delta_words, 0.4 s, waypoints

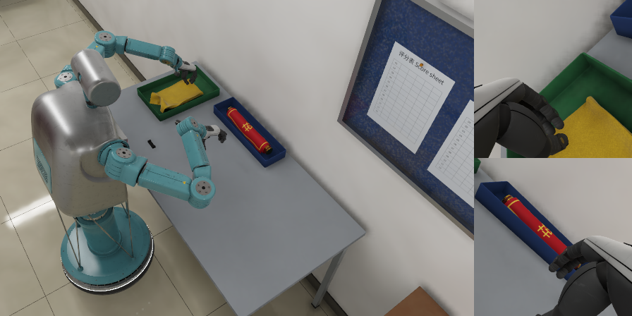R -33 1431 1268, 9 99 6, 82 -11 57, 69, tips 15 5 124, 21 89 126, 4 89 126. L -167 1485 1727, -1 100 -1, -81 -1 -59, 7, tips 16 -37 123, 21 -58 124, 4 -61 125. Base. Camera 2324, 4 77 64, 100 -5 0

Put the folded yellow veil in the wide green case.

R left 1 open 1t500500500i500500500m500500500 L right 4 down 2 away 2 tipaway 0 open 7t500505501i500497501m500500501 B500500500
